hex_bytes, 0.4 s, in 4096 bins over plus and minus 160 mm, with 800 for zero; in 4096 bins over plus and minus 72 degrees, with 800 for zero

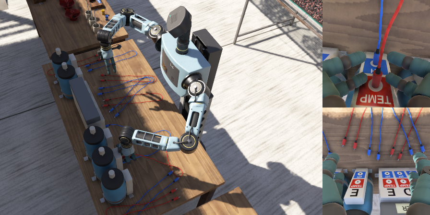R -257 1384 1352, 0 100 0, 44 0 -90, 112, tips 19 -66 131, 19 66 131, -19 66 131, -19 -66 131. L -117 1538 804, -5 100 -3, 55 0 -84, 26, tips 19 21 110, 19 -21 109, -19 -21 109, -19 22 109. Base. Camera 1626, 4 80 60, 100 -5 0

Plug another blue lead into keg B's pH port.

80080080080080080000080080080080080080080080080080080080091D840641816804974C46800800800800800800800800800800800800800800800
